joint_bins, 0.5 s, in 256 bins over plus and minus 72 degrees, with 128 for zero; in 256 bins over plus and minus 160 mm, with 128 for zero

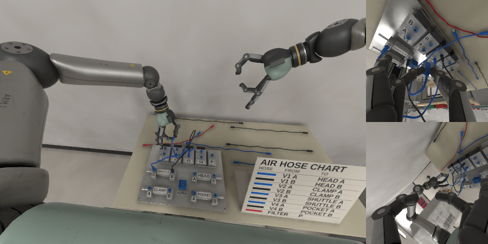R joints 131 61 -115 107 -39 40 -66, 559 -151 1314, 19 76 -62, -59 -41 -69, 31, tips 0 -25 129, 23 102 129, 0 23 130, -23 103 129. L joints 107 31 -118 100 -58 33 -66, 472 95 1038, -30 -29 -91, 68 -73 1, 7, tips 0 14 145, 23 -78 145, 0 -11 146, -23 -78 145. Torso joints 830. Base. Head 6 49. Camera 133 7 1553, 65 7 -76, 10 -99 0

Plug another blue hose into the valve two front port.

128 128 128 128 128 127 128 61 128 128 128 128 128 128 128 128 128 128 128 128 115 129 126 133 139 117 135 0 128 128 128 128 128 128 128 128 128 128 128 128 130 128 128 128 128 128
